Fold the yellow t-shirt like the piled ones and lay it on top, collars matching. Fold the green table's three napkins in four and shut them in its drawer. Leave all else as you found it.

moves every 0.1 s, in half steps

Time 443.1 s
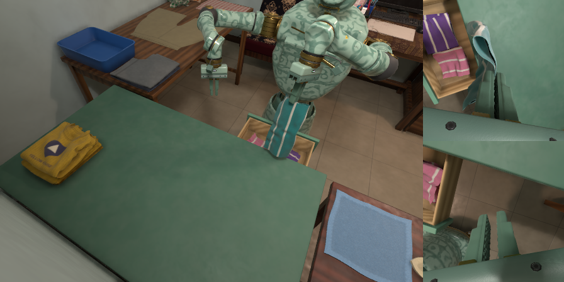C550 R506660458505597474400505497010e497610544 L572620402487597478418476448002e645596423

L511500528502526492500
L509500529504524491500
L509500529504524491500
L510500526502526492500
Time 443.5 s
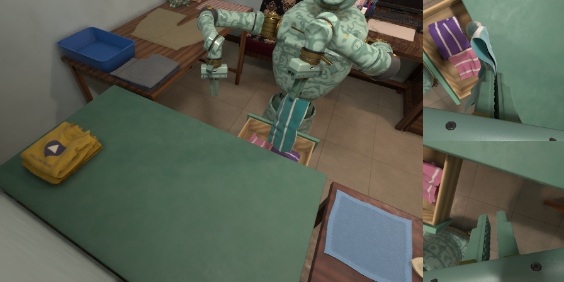C550 R506660458505597474400505497010e497610544 L574620408489598482409483463002e646596423

L509502525502526492500
L509502525502526492500
L509502525502526492500
L508502523503524494500
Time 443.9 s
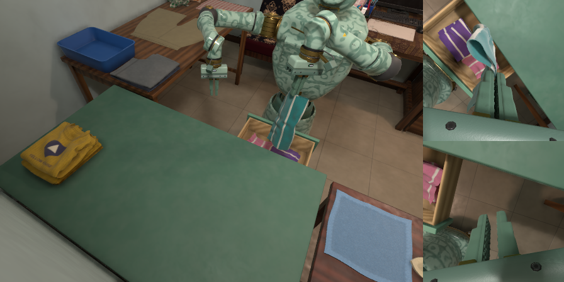C550 R506660459505597474400505497010e497610544 L575621413491599485402489481002e646596422

L508502523502524495500
L508502523502526495500e506494499
L509504525502526495500e508494498
L509506525502526495500e508496498
